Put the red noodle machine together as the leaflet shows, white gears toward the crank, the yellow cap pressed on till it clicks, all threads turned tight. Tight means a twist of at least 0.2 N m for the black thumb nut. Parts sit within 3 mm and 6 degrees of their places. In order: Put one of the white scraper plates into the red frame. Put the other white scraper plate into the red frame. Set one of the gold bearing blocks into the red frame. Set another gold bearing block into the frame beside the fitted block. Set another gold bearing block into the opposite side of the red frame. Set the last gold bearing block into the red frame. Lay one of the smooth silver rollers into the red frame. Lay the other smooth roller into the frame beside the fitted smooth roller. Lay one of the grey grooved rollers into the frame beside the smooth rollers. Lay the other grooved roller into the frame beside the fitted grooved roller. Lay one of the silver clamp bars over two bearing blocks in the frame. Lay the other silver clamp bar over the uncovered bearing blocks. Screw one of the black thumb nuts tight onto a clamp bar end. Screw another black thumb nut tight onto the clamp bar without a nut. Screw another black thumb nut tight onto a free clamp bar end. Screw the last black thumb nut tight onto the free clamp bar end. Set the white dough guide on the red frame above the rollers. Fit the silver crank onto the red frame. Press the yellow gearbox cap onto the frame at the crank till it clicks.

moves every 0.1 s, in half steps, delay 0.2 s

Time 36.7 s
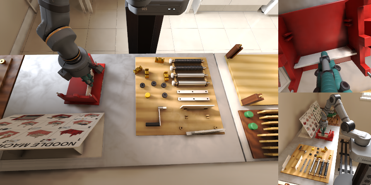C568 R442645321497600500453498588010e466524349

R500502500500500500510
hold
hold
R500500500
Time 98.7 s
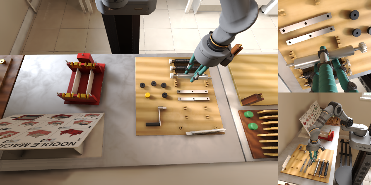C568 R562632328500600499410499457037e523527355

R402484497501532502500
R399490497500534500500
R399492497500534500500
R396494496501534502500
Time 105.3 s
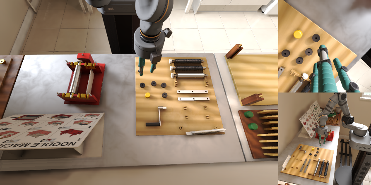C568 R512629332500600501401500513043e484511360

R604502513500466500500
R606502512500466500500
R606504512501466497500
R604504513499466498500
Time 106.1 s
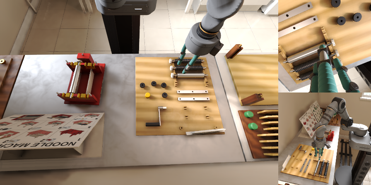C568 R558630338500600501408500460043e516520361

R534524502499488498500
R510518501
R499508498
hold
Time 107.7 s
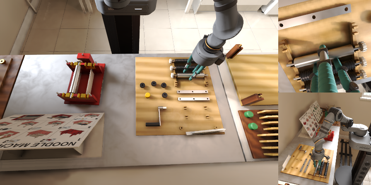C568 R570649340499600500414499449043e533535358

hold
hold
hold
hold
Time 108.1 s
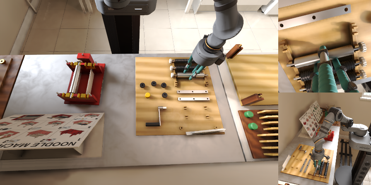C568 R570649340499600500414499449038e533535358

R500500500500500500492
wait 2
R500478500
R496456500500502500500
R477440498499508498500
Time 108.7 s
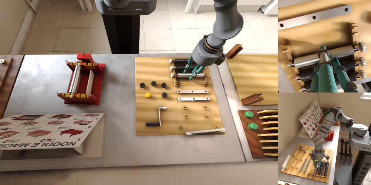C568 R570649340499600500414499449037e533535358

R456436494499514494500
R436432492502518492500
R426432491502522492500e402448509
R422434492502526492500e401450512
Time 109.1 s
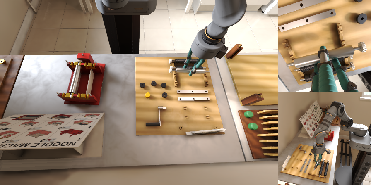C568 R563636339503600499410502456037e524526360

R418438492503526489500
R417448490503526489500
R414456490504526491500
R409466490505528490500
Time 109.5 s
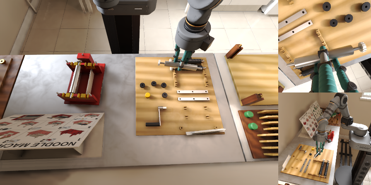C568 R546622337511599499404511473037e502514363

R404476489507528489500
R401486488507530489500
R398494488507532489500
R398498488507530489500
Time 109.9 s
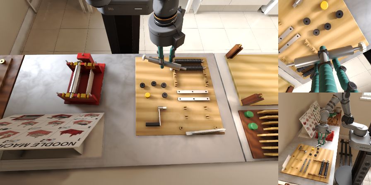C568 R525616335520598500402520494037e481507367

R398498488507530489500
R397498489509530488500
R397498489509530488500
R397498489512530488500
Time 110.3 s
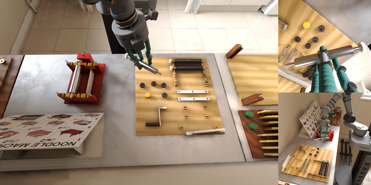C568 R503615332529596499406529519037e463505370

R398500490512530488500
R398500490512530488500
R397500489512530488500
R397500489513530487500
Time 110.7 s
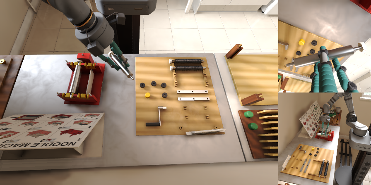C568 R480615329539592499417536542037e448506371

R398500488513528487500
R399502489513528487500
R399504489514528489500
R399506489516526488500
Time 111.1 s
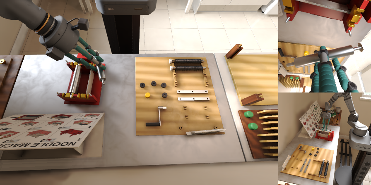C568 R458615327548587499432538563037e433509369

R399508489516526488500
R398512488516528488500
R402514490516526488500
R425526492513520490500
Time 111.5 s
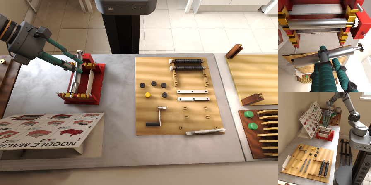C568 R435617324557582499450535579037e417517365

R454536493509512495500
R481532495503506498500
R497520499
R501510502
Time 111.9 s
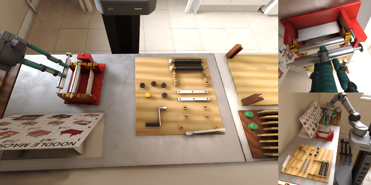C568 R420623323562578498464531588037e403529361

hold
hold
R502498499
hold
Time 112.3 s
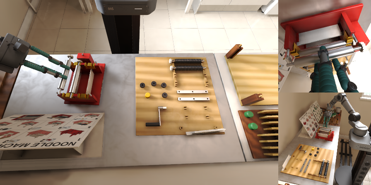C568 R420625323562578498464531588037e402530361

hold
R502500499
R502504499498498501500
R503514501
R501524502
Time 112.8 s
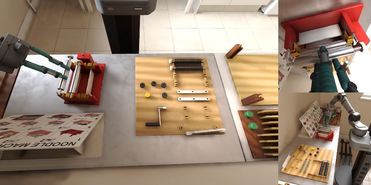C568 R421625322562578498464531588037e402530360

R500530500e490522499
R498528501e489522497
R498524501
R500518500
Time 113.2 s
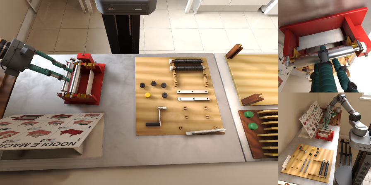C568 R421631322562579498463531587037e401533359

R500510500
hold
hold
R501500502500500500510
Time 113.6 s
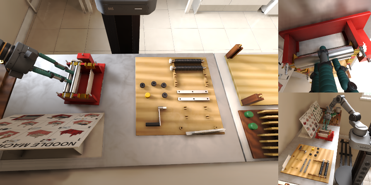C568 R421634322562579498463531587037e400536358

R501500502500500500506
hold
hold
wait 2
R497496499
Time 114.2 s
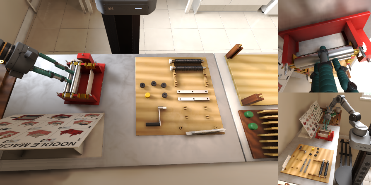C568 R421634323562579498463531587039e400536358

R486482500
R478466502
R493458504497496502500
R519458507493490504500
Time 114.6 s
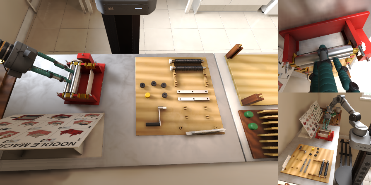C568 R420633322562579498463531587043e400535359

R556466510488484507500
R584476514486478511500
R598486517485476514500
R600494518484474512500
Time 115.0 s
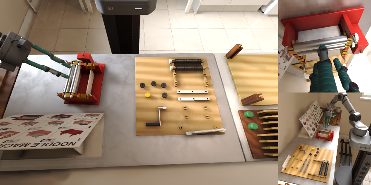C568 R424624324559581497456535583043e405527363

R601498520486474511500
R601500520487474513500
R603500519487472513500
R602500517487472513500
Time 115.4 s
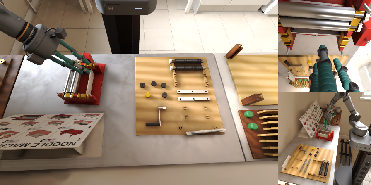C568 R446622328551586498438539568043e422515366

R600500518488472512500
R600500518488472512500e568486515
R600500518488472512500
R600498518490472511500
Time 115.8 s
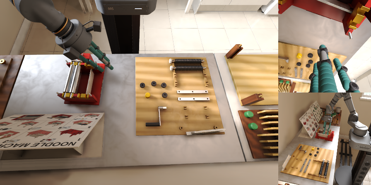C568 R468623332542591498421537549043e438509369

R602498517490472511500
R602500517491472512500
R603500519491470512500
R603500519491470512500
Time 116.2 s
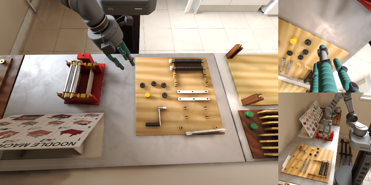C568 R491623336533594499410532528043e454507371

R603500519493470511500
R603500519493470511500
R603500519495470510500
R603500519496470512500
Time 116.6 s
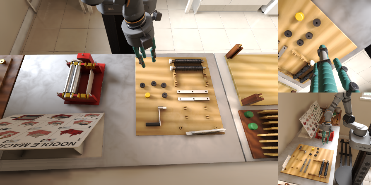C568 R513623341524597499403524505043e472506369

R601500520496470512500
R600500518496470512500
R600502518496470512500
R600506518497470511500
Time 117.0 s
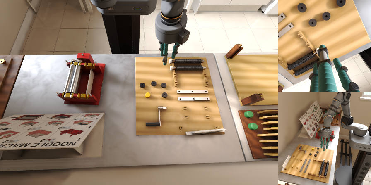C568 R536623345514599500403514481043e492508368

R598516517497472511500
R590526517499474510500
R572542514500478507500
R550554509498484504500
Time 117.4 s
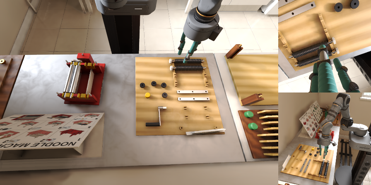C568 R558625349504600500409504460043e514514368

R525544503498492501500
R507524500
R497510499
R497502499
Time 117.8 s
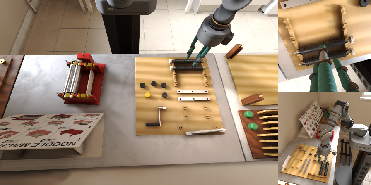C568 R570634351499600500414499449043e529522368

R500500500
hold
R500504500
R500522500
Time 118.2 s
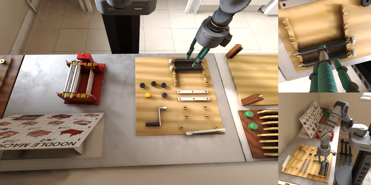C568 R569635351500600500414500449043e529523367

R500544500501500502500
R500552500
R500548500
R500536500
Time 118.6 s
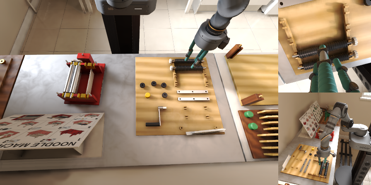C568 R569640351499600501414499449043e532526366

R498524501
R500512500
hold
hold
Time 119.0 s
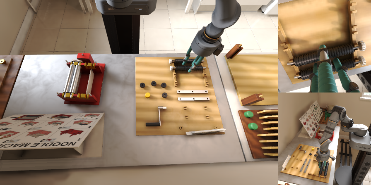C568 R570649351499600501414499449043e535531365

R500500500498500501487
hold
R500500500500500500500
hold
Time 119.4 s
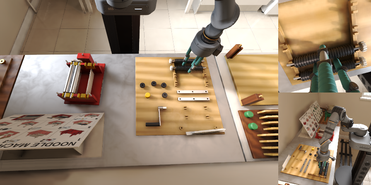C568 R570649351499600500414499449041e535531365

hold
R500500500500500500492
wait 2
R498476501
R493456500500504500500
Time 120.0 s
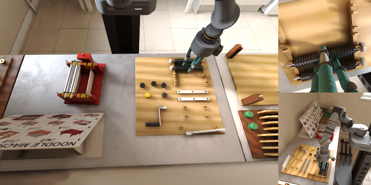C568 R570649351499600500414499449037e535531365

R468454494499512503500
R438464487499522506500
R414474478500530507500
R401478477501536509500
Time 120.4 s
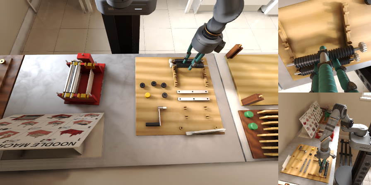C568 R567643350498600500412498452037e531526366

R396480477499538510500
R395482478497538511500e434480489
R395482478496536509500e435480491
R394480476496536509500e438478491
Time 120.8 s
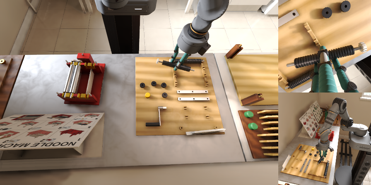C568 R546638345493600501403493476037e518519363

R395480475495538510500
R396482477495538510500
R395482478495536510500
R395480478495536510500
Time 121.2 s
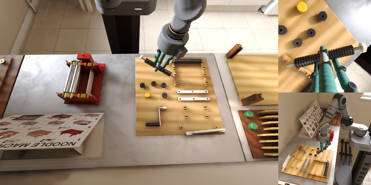C568 R523634340486599500401486505037e503514361

R395480475493536511500
R395480475493536511500
R396480477492536510500
R395482478490536511500
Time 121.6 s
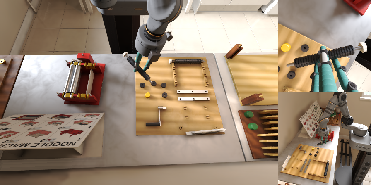C568 R499630335480598501408481533037e490511360

R395482475490536511500
R395480475490536511500
R395480475489536509500
R395480475487536510500
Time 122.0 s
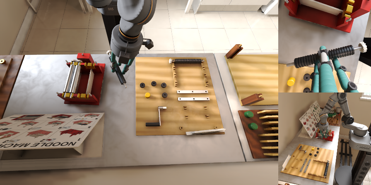C568 R476626330473596501422478558037e477509360

R395480475488534512500
R400484475488532512500
R424502479489526509500
R449520487491518505500
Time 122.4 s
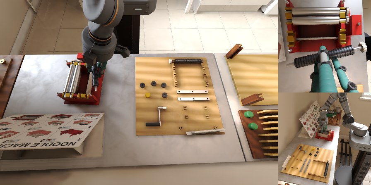C568 R453622325467595502443479579037e465508360

R477522493495508503500
R493518497
R502510499
hold
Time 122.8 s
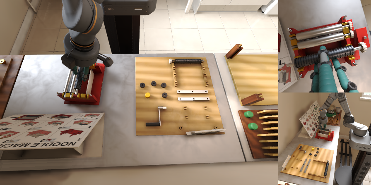C568 R440625322464593501456482588037e460510357

hold
hold
R500500500
R498504501501502502500
R498512501
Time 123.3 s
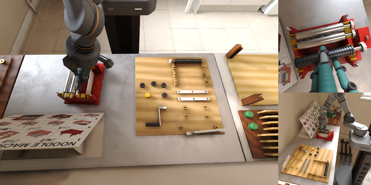C568 R441626322464593501455482588037e460511356

R501520502
R501524502
R501524502
R501524502
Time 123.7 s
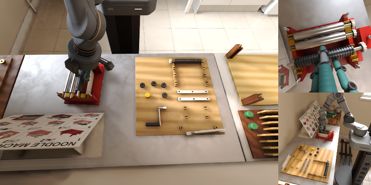C568 R440630322463593502457481588037e461512353

R501522502
R500518500
R500512500
R502506499
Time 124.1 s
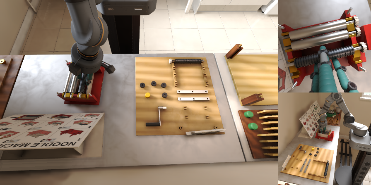C568 R440635322463593502457481588037e461515349

hold
hold
R500500500500498500510
R500500500500498500506
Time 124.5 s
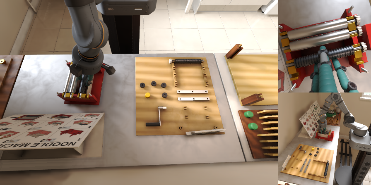C568 R440636322463593502457481588037e462516348

hold
hold
R502496499
R509480499
